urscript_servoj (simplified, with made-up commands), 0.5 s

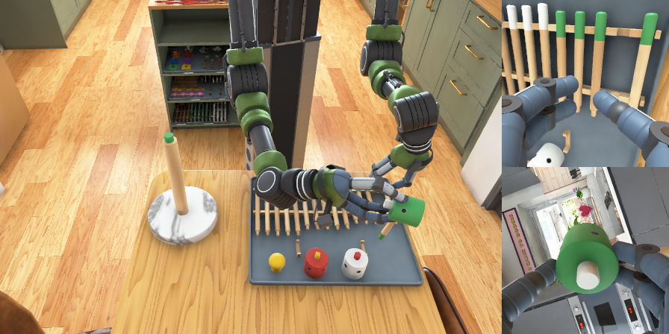R joints 7 17 71 133 -59 78, 719 -108 1212, 60 79 -8, -23 8 -97, 42, tips 0 -29 145, 12 30 146, -12 30 146. L joints -22 19 87 -20 -105 -95, 542 23 1041, -14 -33 -93, 34 87 -36, 13, tips 0 15 145, 12 -15 147, -12 -15 147. Torso joints 816. Base. Camera 1083 -509 1762, -68 23 -69, 31 95 0
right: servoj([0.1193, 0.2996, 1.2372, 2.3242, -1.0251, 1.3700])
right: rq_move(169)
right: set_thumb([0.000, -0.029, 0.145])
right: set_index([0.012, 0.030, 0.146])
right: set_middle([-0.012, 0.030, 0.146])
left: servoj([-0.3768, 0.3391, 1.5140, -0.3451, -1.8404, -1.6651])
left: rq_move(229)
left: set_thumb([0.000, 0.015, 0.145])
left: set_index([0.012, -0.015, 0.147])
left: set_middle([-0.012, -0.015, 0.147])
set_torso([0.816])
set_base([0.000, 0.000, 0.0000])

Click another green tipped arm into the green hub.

right: servoj([0.1519, 0.3919, 1.0925, 2.2345, -1.3590, 1.0451])
right: rq_move(199)
right: set_thumb([0.000, 0.000, 0.134])
right: set_index([0.012, 0.004, 0.138])
right: set_middle([-0.012, 0.005, 0.138])
left: servoj([-0.4654, 0.2967, 1.4843, -0.4857, -1.8238, -1.5436])
left: rq_move(228)
set_base([0.000, 0.000, 0.0003])
